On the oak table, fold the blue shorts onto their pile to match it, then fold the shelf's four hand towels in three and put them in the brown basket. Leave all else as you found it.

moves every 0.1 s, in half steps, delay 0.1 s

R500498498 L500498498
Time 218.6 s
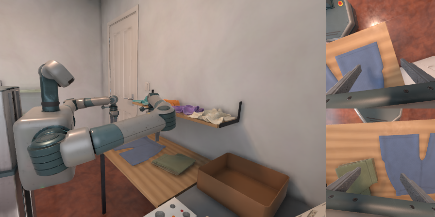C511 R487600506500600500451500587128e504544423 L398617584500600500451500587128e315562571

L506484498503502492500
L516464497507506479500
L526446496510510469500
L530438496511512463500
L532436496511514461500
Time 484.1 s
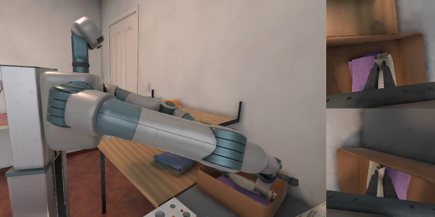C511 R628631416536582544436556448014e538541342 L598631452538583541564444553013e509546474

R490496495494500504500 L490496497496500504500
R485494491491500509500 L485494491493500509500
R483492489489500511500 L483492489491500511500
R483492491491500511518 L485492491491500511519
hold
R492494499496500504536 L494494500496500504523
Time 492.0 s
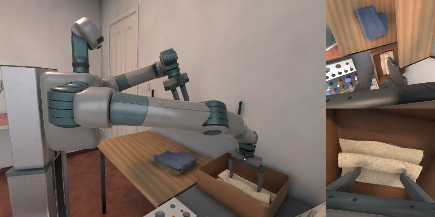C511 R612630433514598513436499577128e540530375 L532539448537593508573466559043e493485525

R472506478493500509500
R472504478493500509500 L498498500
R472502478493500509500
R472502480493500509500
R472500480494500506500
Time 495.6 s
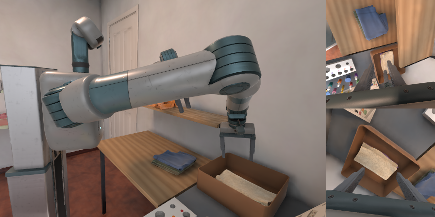C511 R590586418523594523409513539103e533492334 L532539448537593508573466559043e493486526

R459434489503460484495
R457432489503460484495
R455426489501460486495
R453422489501462486495
R451416490499462488495e469474458
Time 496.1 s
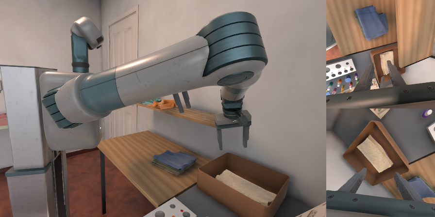C511 R582572416526591532404524512091e527487321 L532539448537593508573466559043e493486526

R449412490497464488495
R445404492495464490495
R441400492495466490495
R439394492495466490495e468468470
R441398490495466490495e468468474
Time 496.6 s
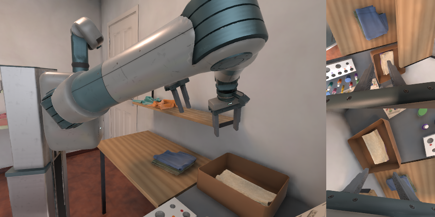C511 R571553414525589538406532486078e519481312 L532539448537593508573466559043e493486526

R456426495498476494495
R474460498498486498495
R490486501498496500495
R498496502500500500495
R498498502500500500495
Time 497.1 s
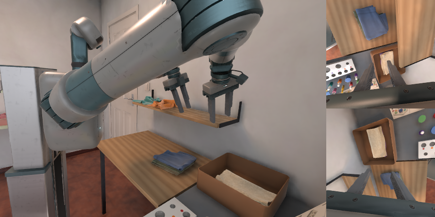C511 R563539412522589539411535471066e515477308 L532539448537593508573466559043e493486526

R496498502500500500495
R496498500500500500495
R496498502500500500495
R498500502500500500495
R498500504500500500495
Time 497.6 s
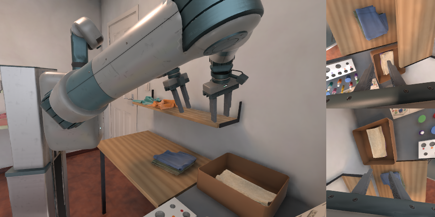C511 R563539412522589540411535471053e515477308 L532539448537593508573466559043e493486526

R498498502500500500495
R496498502500500500495
R496498502500500500495
R496498502500500498495
hold
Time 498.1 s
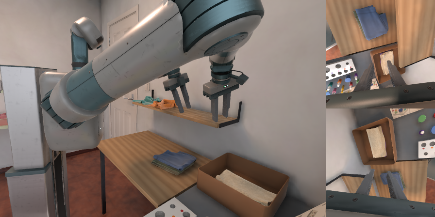C511 R563539413522589540411535471041e515477308 L532539448537593508573466559043e493486526

B499502502
B495508506
B489516513
B482524520
R491492509498500500500 B477532527
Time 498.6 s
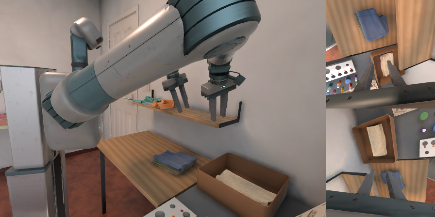C511 R561540418522589540412536469038e514477313 L529539452537593509572466561043e488486530

R492494505 B472539532
B468545537
B464549541
B462552544
B461554545
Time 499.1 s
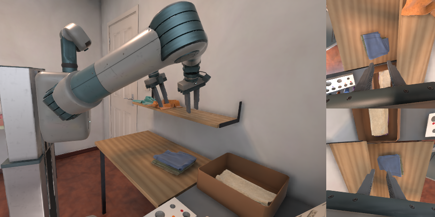C511 R538539455516589542416535458038e505477344 L501539485536593513563466569043e451486557

B460554546
B460553546
B461552544
B464549541
B468544538
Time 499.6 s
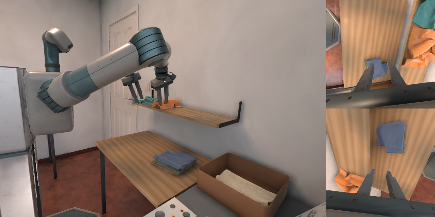C511 R500539499509589544425535444038e486477384 L459539522533593519551466579043e398486584

B473538533
B477532527
B482525520
B489517514
B495508507
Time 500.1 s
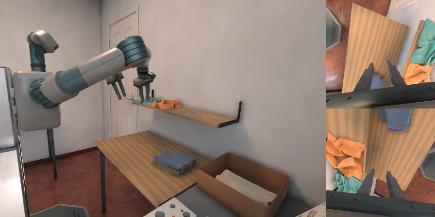C511 R470539525504589545432535436038e470477409 L427539544531592522541466585043e359486597

hold
hold
hold
hold
hold
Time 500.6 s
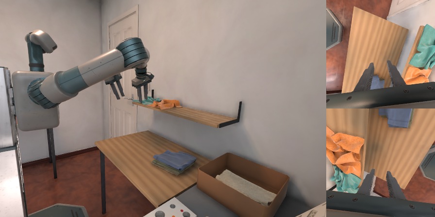C511 R468540527503589545432535435038e469477412 L425539545530593523540466585043e356486599

hold
hold
hold
hold
hold
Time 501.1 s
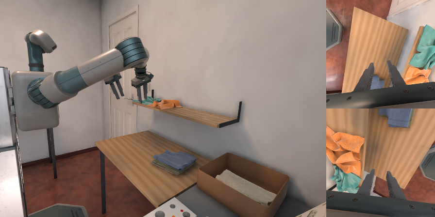C511 R468539527503589545432535435038e469477412 L424539545530593523540466585043e356486599

hold
R487492521496502500500 L501494540498510500497
R479486542492504501500 L506490580496518502500
R472484562490506499500 L510488614494526504500
R471486572488508499500 L511488624494528504500
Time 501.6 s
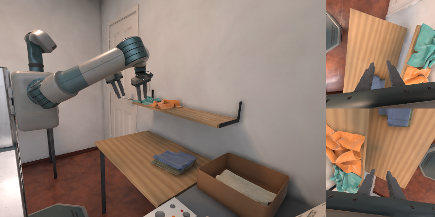C511 R466538531503590543431533435038e469475416 L425538552531593520546467583040e352488602

R475488572490508499500e481468600 L513490617494528502500
R483490571490508499497e479472602 L516492611496528502497
R487492571490508499500e478478604 L520494607496528502500
R489494575490508501500e478488608 L522494605496530502500
R492498579490508501500e476494608 L524496603496528502500
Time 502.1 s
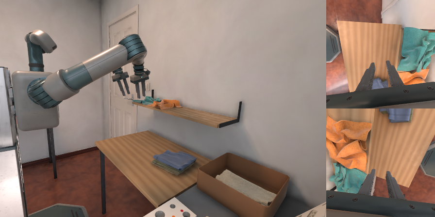C511 R463536546506594535428528437035e465468436 L429537577531595509563472572037e339495612

R492500583490508501500 L525500600494528504500
R494504583488506503500 L525504598493520509500
R498508584486504507500 L527510594491512513500
R509522590483502511500 L529522590491506517500
R517532593483500513500 L530532586491502519500
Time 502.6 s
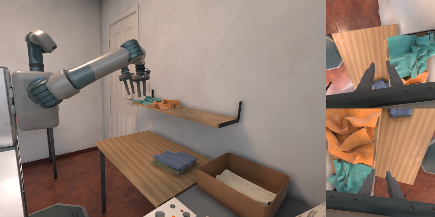C511 R462537564504597525424519438035e459469459 L435538598525597498575481563037e338500614

R521540589485500513500e456570644 L527538574491500519500
R520540581487500513500e448572636 L525540564491498517500
R519536569489500509500 L520536551493498515500
R511522545492500507500 L512522533
L507510514
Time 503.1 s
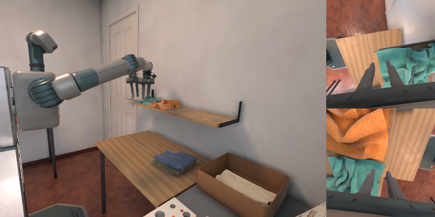C511 R467545582494599514423504436035e450482488 L441546613513599491577496563037e350503608

hold
hold
hold
hold
hold
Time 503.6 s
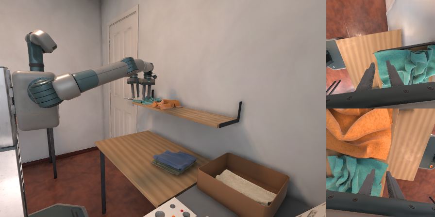C511 R467546584493599513423503436035e447485493 L441547615512599491577496564037e352503607

hold
R500500496
L500496496
hold
hold
hold
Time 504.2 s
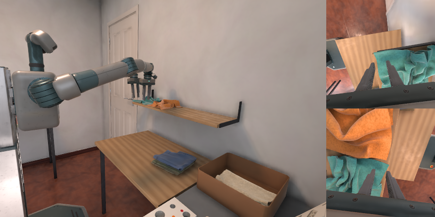C511 R467547584493599513423503436035e448486493 L442547615512599491577496564037e352503606

R500510496500512500500 L502510502498500502500
R502520498498524502500 L505520508
R504530500498532504500 L507530512496500504500
R504530502498534504500 L507532514496500504500
R502520500498524502500 L503522510498500504500
L500510502
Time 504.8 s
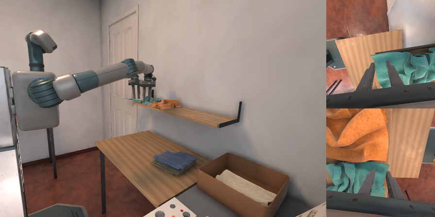C511 R468551585494599513414501449035e448488493 L443551617510599489577500564037e355505605

R498502496500504500500 L498500498
hold
hold
hold
R500502496 L500502498
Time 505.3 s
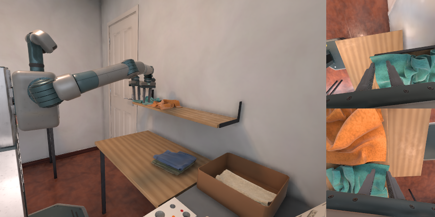C511 R468552585494599513411501454035e448488494 L443552618509599489577500564037e356506604

R498506496 L498508496
R498510496 L498516496
R498514496 L498520496
R500514496 L498520498
R500512496 L498516498
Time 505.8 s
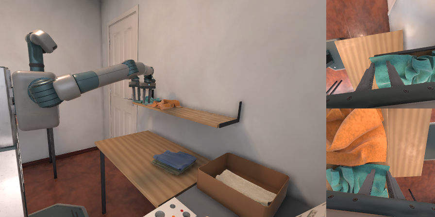C511 R468554585494599513411501454035e449489494 L443555618509599489577500564037e356507605

R500508496 L498514496500500500497
R500508498 L498512498
R500506498 L500510498
L500510498
R500506498
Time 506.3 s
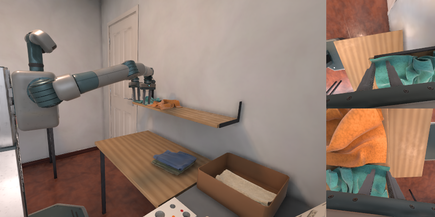C511 R468555585494599513411501454035e449490494 L443556617509599490577500564034e356508605

L500508498
hold
hold
R500506498500500500495 L500508498500500500496
hold
hold
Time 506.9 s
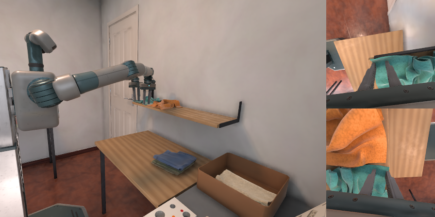C511 R468556585494599513411501454030e449490494 L443556617509599490577500564030e356508605

hold
R498506498500500502495 L498508498498500500495
hold
hold
hold
R498506496500500500496 L500508498500500502495
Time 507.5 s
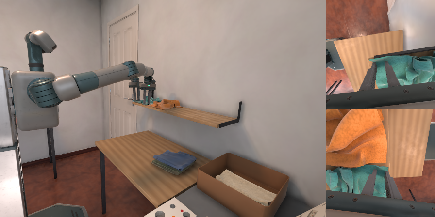C511 R468556585494599513411501454026e449490494 L443555617509599489577500564026e356508605

hold
hold
hold
R498506498500500500494 L498508498500500500495
hold
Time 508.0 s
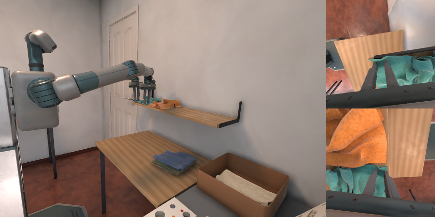C511 R468556585494599513411501454022e449490493 L443556618509599489577500564022e356508605

hold
hold
R500506498498500502495 L500508498500500500495
hold
hold
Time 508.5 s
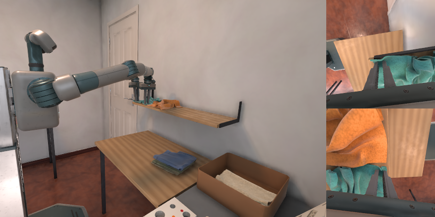C511 R468555585494599513411501454014e449490493 L443555617509599490577500564014e356508605

R498506498500500500500
R498506498500500500495 L500508498498500500495
hold
hold
hold
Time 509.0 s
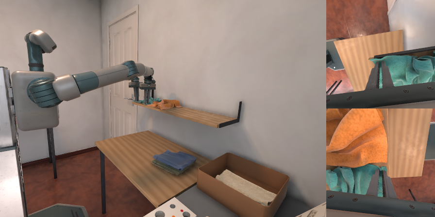C511 R468555585494599513411500454011e449490494 L443555617509599489577500564008e356508605

R498506498500500500495 L500510498500500502497
hold
R500500498 L500500498500500500507
hold
hold
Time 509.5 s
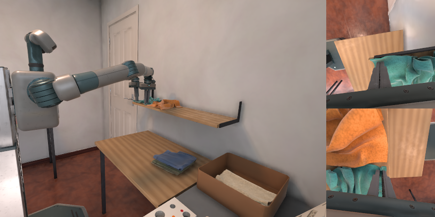C511 R468555585494599513411501454009e449490494 L443555617509599489577500564005e356508605

hold
hold
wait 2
R498504496 L498504498
L498506498
hold
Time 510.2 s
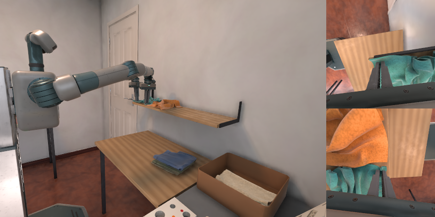C511 R468555585494599513411500454008e449490494 L443555618509599489577500564005e356508605

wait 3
L500506498
R500504498 L502506496
L503506492
L505506490
L509506485
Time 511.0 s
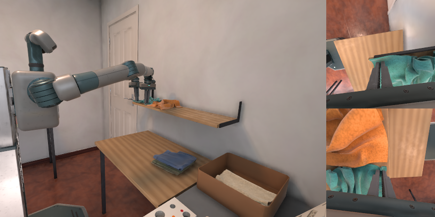C511 R468555585494599513411501454008e449490494 L443555617509599489577500564005e356508605

R498506498 L511506485
L511506483
R498504498 L509506485
L509506485
L507506487
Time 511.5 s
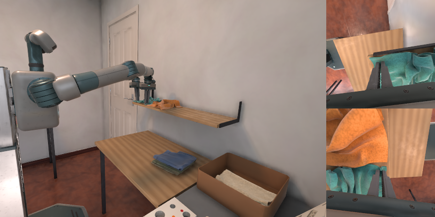C511 R468555585494599513411501454008e449490494 L445555615509599489577500564005e358508604

hold
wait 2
L502502494
L504498494500500500504
L504496494
L502492494500500500515
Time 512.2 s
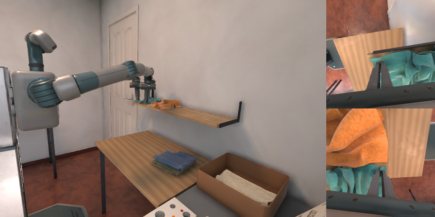C511 R468555585494599513411500454008e449490494 L446555614509599489577500564007e359508603

L500490496
L498488500500500502520
L498490504502500504500
L496494506504500504500
L496498504504500504500
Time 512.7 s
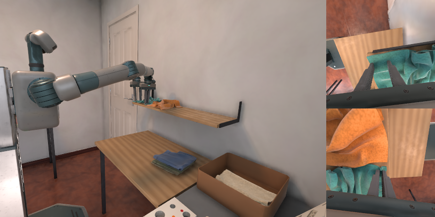C511 R468555585494599512411500454008e449490494 L446554614508599489577501564042e360507602

hold
hold
hold
R498502496500500500508 L496498496502500500503
R498500496500498500516 L494498496504500502500
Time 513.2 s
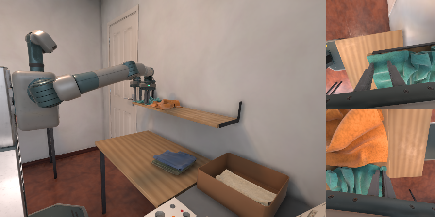C511 R468555585494599512411500454008e449490494 L446554615506599491577501564042e361506601

R498498494 L492498497
R498496496498498500506 L492498497
R498494496498498498500 L494498496502500502500
R496492498496498498506 L494500496
R496490498496498498500 L494500496502500502500
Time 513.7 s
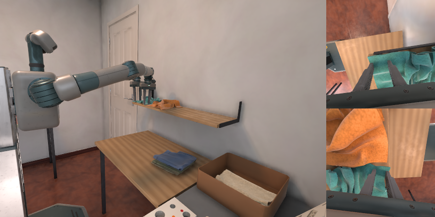C511 R468555585494599511412500453030e449490494 L445554615505600493577500564045e360506602

R496490500496498498508 L494500496
R498492500494496496500 L494500496
R500494500494496494500
L496500496
R500498498
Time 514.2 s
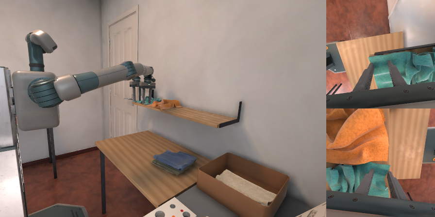C511 R468554586496600507413500451044e445491499 L444554615505600494577500564045e359506603

hold
hold
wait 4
R498498494 L498498496
hold
hold
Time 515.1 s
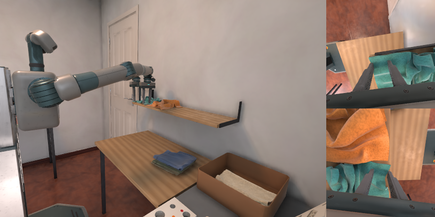C511 R468554586497600506413500451044e444491500 L444554615505600494577500564045e359506603

hold
L498498496
R502506498 L498506496
R506512502 L498512496
R506518502 L498518496
R502518500 L500520498500500500497
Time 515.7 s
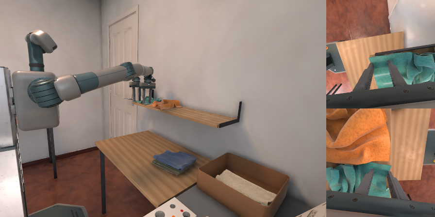C511 R469555586497600507413500451044e444492500 L444555615505600494577500564045e358507603

R500516496 L500520498500500500496
R500514496 L500516498
R500512496 L500514498
R500510498 L500512498
hold
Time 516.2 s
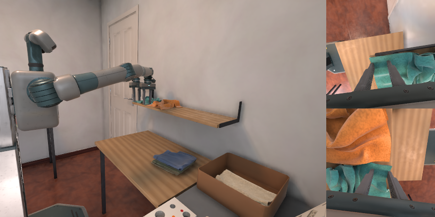C511 R469556586497600507413501451044e444493501 L444556615505600495577499564042e359508603

R500508498 L500510498
L500510498500500502503
R500508496498500500495 L500510498500500502497
hold
L500508498
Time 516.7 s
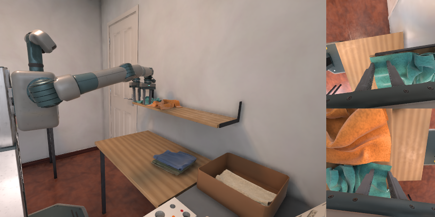C511 R469556586497600506413500451039e443494501 L444556615505600495577500564039e359508603

L500508498498500500500
R500506498500500502495 L500508498498500500496
hold
R498506496500500502496 L498510498500500500495
R498508496
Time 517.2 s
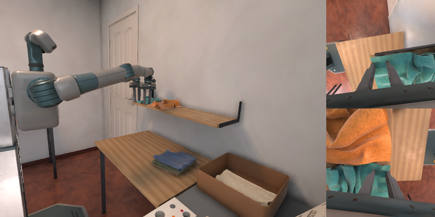C511 R469556586497600506413500451031e443494502 L444556615505600494577500564030e359507603

R498508496500500500495 L498510498500500500495
hold
R498506496500500500495 L498508498498500502496
hold
R498506496500500500495 L500510496498500502495
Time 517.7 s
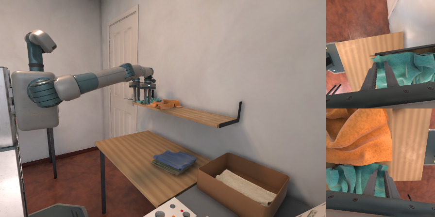C511 R469556586497600506413500451022e443494501 L444556615505600494577500564022e358508603

hold
R498506496500498502495 L498510496500500500495
hold
R500508496500500502496 L498510498500500502496
hold
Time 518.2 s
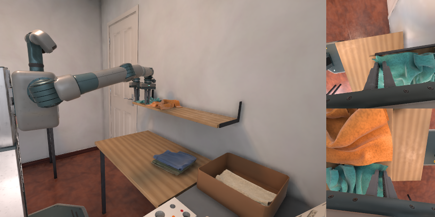C511 R469556586497600506413500450009e443494501 L444556615505600495577499564009e358508603

R498508496500500500497 L500508498500500502497
hold
R498508496500500500497 L498510496500500500497
hold
hold
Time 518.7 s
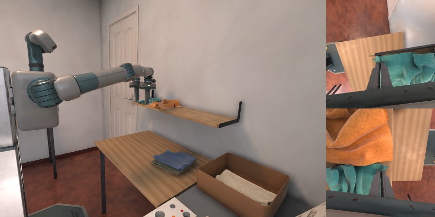C511 R469556586497600507413501451004e443493501 L444556615505600495577499564004e359507603

hold
R498506496 L500508498498500502500
R498506496498500500504 L500510498498500502504
hold
R498508496 L498508496
R498508496500500502500
